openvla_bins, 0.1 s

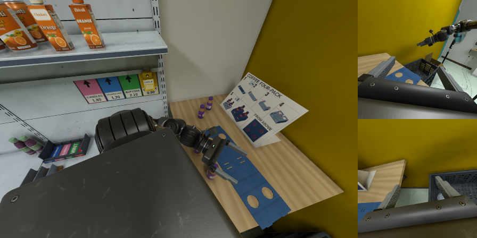R 568 420 263, 62 4 79, 49 77 -42, 90. L 214 168 426, 81 47 -36, -59 60 -54, 110. Base. Head 61 46. Camera 632, 0 -70 -72

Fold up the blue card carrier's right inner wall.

128 128 128 128 128 128 209 128 128 128 128 128 128 255 128 128 137 128 128
